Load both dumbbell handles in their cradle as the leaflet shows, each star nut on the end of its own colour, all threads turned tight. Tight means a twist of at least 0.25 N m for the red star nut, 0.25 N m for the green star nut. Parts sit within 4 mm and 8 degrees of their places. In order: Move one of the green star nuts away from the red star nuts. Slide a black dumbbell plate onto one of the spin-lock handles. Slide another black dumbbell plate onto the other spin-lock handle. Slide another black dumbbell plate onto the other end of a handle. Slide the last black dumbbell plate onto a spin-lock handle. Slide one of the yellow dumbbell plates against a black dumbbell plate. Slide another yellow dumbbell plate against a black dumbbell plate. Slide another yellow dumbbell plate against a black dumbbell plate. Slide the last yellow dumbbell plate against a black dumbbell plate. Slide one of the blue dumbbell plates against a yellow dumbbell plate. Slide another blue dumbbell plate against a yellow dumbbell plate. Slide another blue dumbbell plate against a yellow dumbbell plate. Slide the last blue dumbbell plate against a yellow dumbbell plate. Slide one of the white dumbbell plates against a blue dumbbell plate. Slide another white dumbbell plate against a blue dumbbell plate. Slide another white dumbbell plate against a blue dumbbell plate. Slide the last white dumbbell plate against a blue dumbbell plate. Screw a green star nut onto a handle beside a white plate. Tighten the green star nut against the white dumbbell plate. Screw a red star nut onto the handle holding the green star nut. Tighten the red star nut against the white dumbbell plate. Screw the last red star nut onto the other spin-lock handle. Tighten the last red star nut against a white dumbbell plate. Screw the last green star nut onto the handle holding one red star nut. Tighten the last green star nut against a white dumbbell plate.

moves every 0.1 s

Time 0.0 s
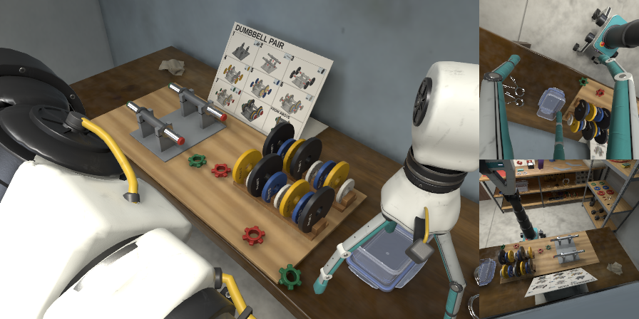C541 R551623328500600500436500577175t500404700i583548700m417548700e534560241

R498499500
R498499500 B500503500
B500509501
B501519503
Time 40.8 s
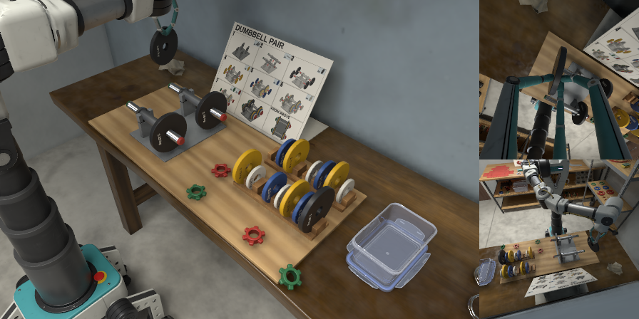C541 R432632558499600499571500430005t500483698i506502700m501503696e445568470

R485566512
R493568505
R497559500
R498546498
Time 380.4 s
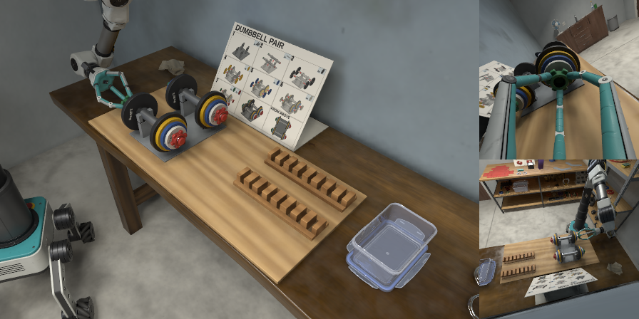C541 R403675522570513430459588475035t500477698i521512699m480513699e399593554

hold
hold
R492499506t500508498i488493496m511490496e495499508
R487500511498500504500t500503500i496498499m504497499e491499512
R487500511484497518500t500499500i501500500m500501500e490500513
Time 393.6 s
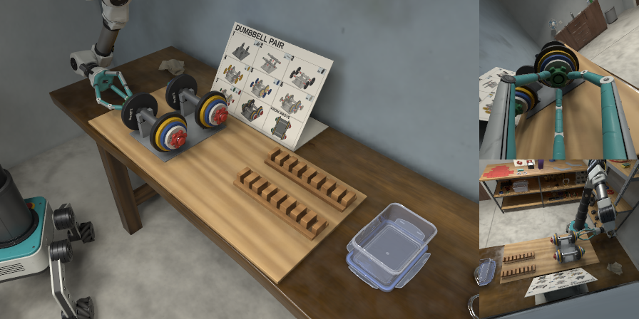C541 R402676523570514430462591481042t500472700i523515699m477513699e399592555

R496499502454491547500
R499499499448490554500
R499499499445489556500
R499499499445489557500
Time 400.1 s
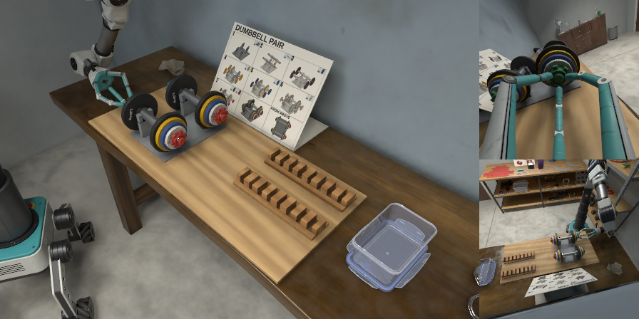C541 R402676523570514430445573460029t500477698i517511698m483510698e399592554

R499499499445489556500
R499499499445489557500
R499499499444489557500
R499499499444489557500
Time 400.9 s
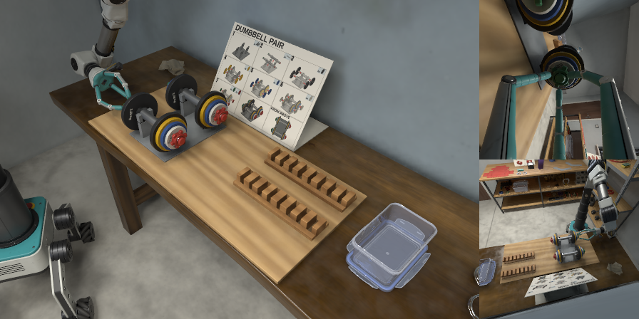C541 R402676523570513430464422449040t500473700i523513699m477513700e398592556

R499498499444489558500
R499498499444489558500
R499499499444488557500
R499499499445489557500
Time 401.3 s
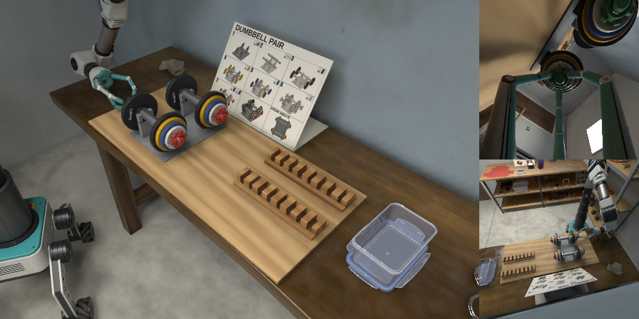C541 R402676523570513430524403506040t500473700i523513699m477513700e397591557

R499499499445489557500e498497504
R499499498445489557500
R499499498444489558500
R499499499444489558500
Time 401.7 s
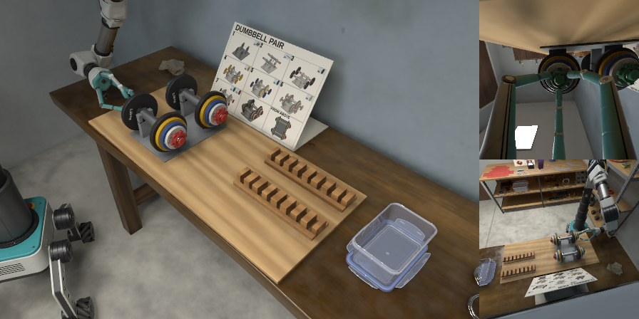C541 R402676523570513430567454558040t500473700i523513699m477513700e397591558

R500499499444489557500
R500499499444489557500
R500499499444489557500
R499498499446489555500e498497503
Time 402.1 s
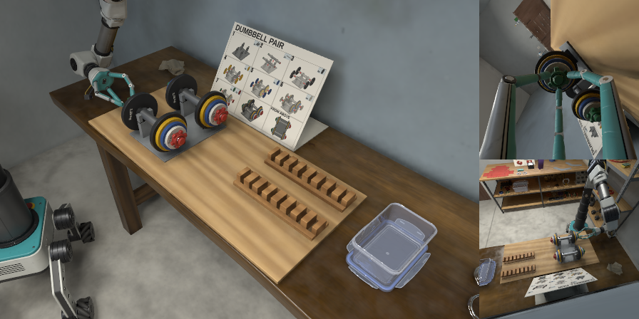C541 R402676523570513430561538569040t500473700i523513699m477513700e397591558

R499498499456491546500
R500499498468493533500
R506499492481496520500
R512499486494499507500
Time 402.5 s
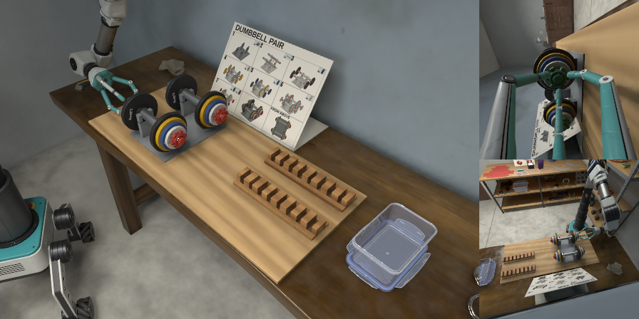C541 R402676522571514431530583548040t500473700i523513699m477513700e396590559

R512499486513503486500
R508499490532507467500
R503499495546510452500
R500499498553511446500
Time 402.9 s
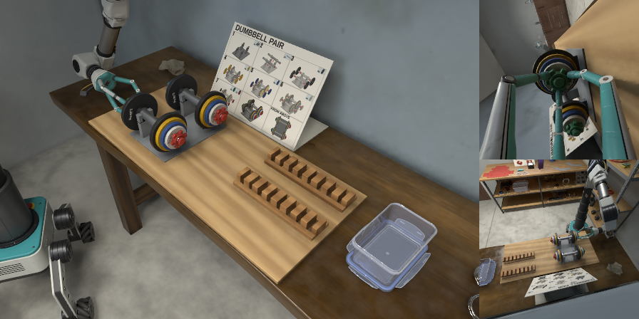C541 R406676519570514430551560562041t500473700i523513699m477513700e399589556

R500499498556511443500
R500499498556511443500e501500499
R499499498556511442500
R500499499556511442500
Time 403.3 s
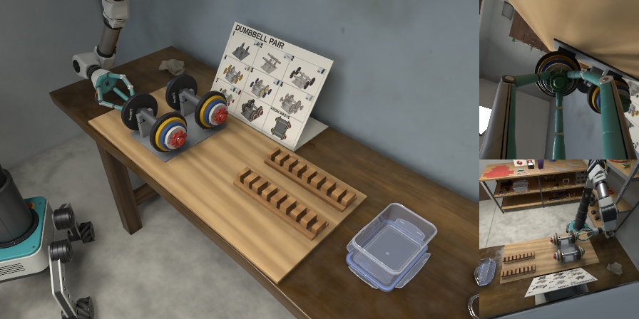C541 R406676519570513430571478567041t500473700i523513699m477514700e399590555

R500499498557511442500
R500499498557511442500
R500499498557511442500t500501499
R500499498557511442500t500504499i498499500m501497500
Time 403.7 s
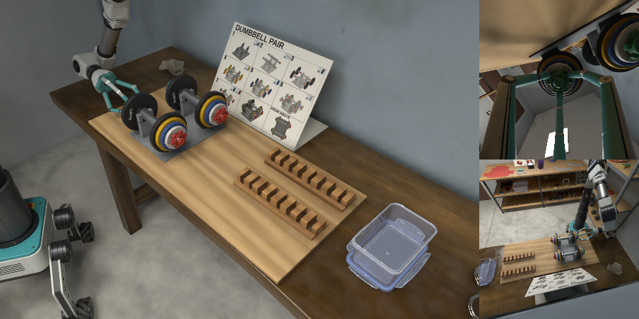C541 R406676519570513430540411523041t500473700i523513699m478515699e400590554

R500499498556511442500t500505500i496498500m503496500e502500498
R500499498556511442500m504496500
R500499499556511443500t500501500i498500500m501498500
R500499499557511442500t500510496i486493495m513490495
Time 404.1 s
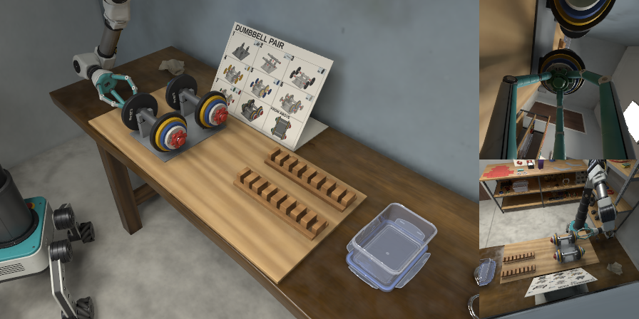C541 R406676519570513430480409463038t500475700i523512700m479514700e400590554

R500499498557511442500t500521493i473486490m526483489
R500499498557511442500t500527490i465481485m533479484e502498498
R499498499557512442500
R499498499557512443500m532479485
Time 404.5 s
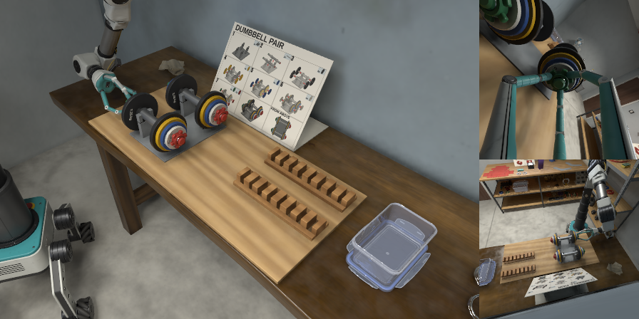C541 R406676519570514430435473429034t500478698i522511699m481514699e401591553

R498498499557512443500
R498499499555511444500t500524492
R498498499545510454500i464484486m530477485
R498498499534507466500
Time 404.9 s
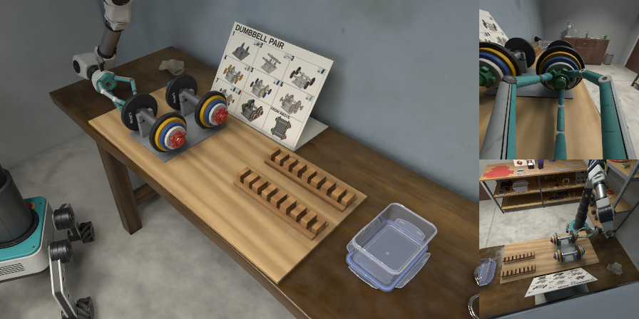C541 R406676519571514430435553445034t500479697i524510699m483516699e401591552

R498498499520505481500t500522493i462484485m529475485
hold
R498498498505502496500i460487484m526473485
hold
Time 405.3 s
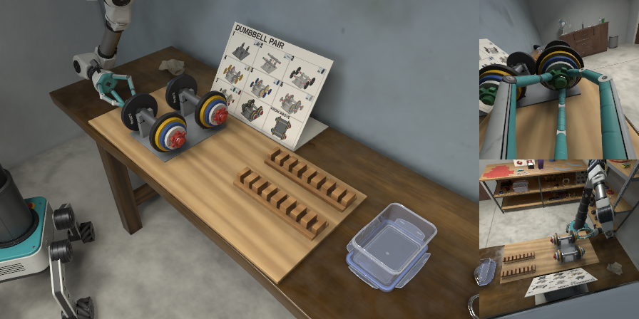C541 R406676519570514430444571457034t500479697i525509699m485517699e401591552

Ri459489484m524471485
hold
R498498498501501501500t500517496i470488490m519478490
R498498498498500504500t500506499i489497498m507492498
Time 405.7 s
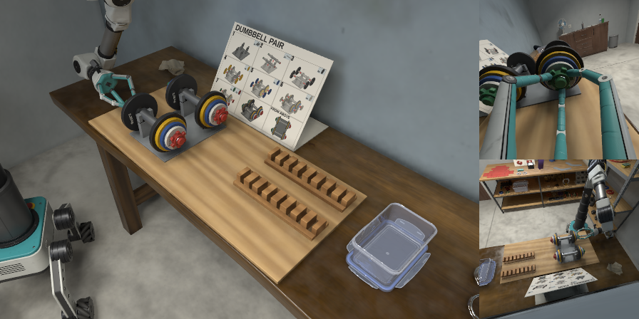C541 R406676519570513430444571457034t500478697i525509700m485516699e401591552

R497498499494499507500t500499500i501500500m500501500
R492498504494499507500t500499500i501501500m499501500
R487498510t500499499i501501499m499501499
R482498515t500499499i502501499m499501499e490503512
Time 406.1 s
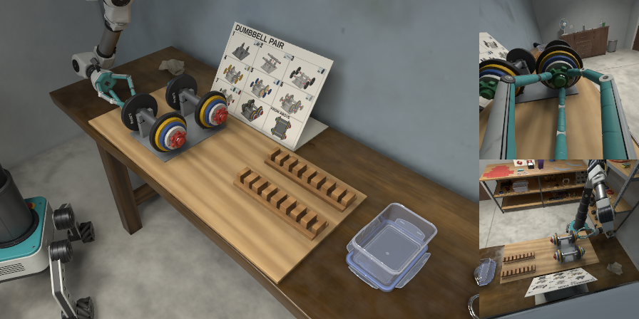C541 R404676521570514430440565453039t500476697i527510699m483518699e401592552

R481498517t500496500i503503500m495501500e488502515
R487499513t500494501i501504500m491500500
Rt500495502m492499500
Ri499502500m495498500
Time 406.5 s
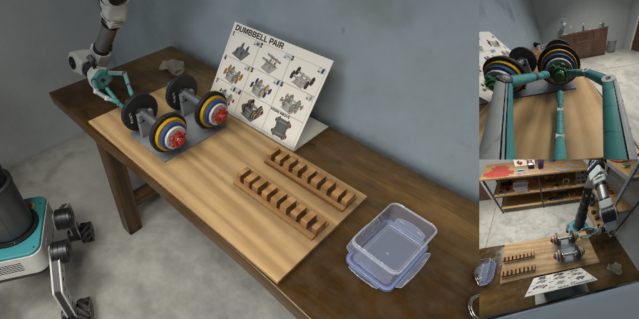C541 R400676525570514430440564453049t500470699i528514699m474518699e397592556

Rt500499501
R499499499i499501500m499499500
hold
Rt500499500
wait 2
R499500498
hold
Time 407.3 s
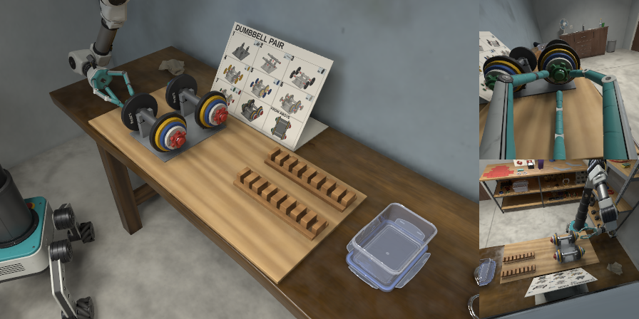C541 R400676525570514430440564453050t500468699i528515699m473516699e397593556

hold
R499499499
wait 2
R494498505t500494500i505504500m494503500
R488496510t500488500i510506500m489505500e491498512
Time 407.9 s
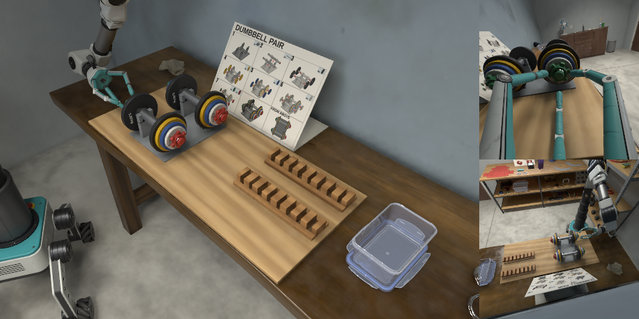C541 R399676525570514430440564453057t500464699i530518699m470518699e397593557

R484489514t500487500i512507500m488506500e489492517
R484480514e490483519
R488467511e496472516
R491458507e500463513
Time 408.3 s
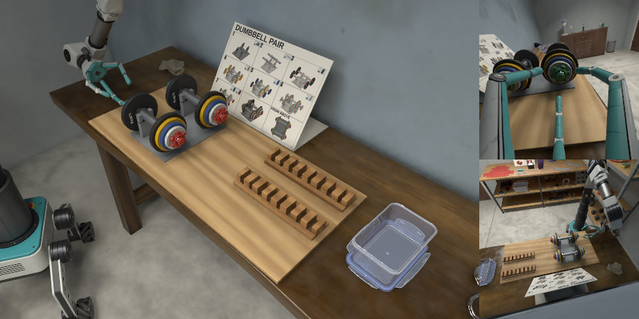C541 R395670530570514430440564453079t500454699i540523699m460523699e394589562

R494457504e502462510
R496463501e503468506
R498476500e501480504
R499487499
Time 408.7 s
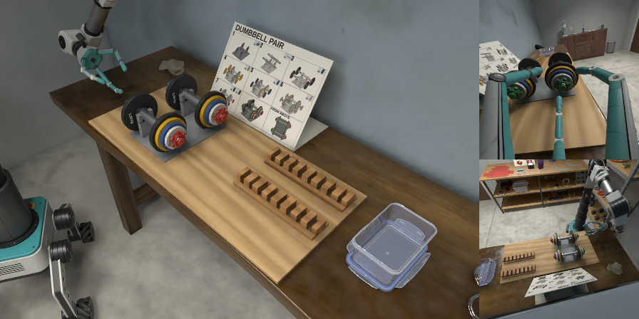C541 R394659531570515430440564453079t500454699i540523699m460523699e395578564

R499494499
hold
hold
hold
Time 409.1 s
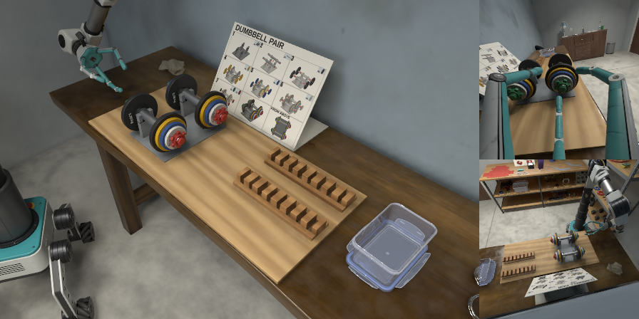C541 R394658531570514430440564453079t500454699i540523699m460523699e395577565

hold
hold
hold
hold
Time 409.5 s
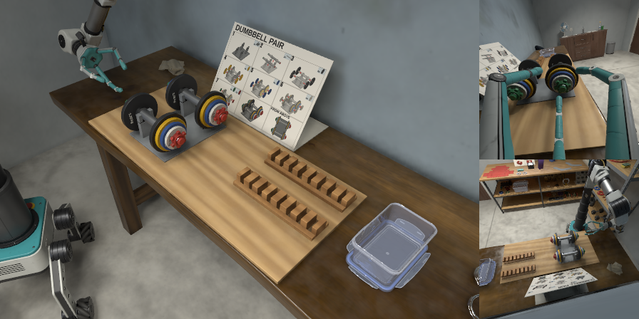C541 R394658531570514430440564453079t500454699i540523699m460523699e395577565

done
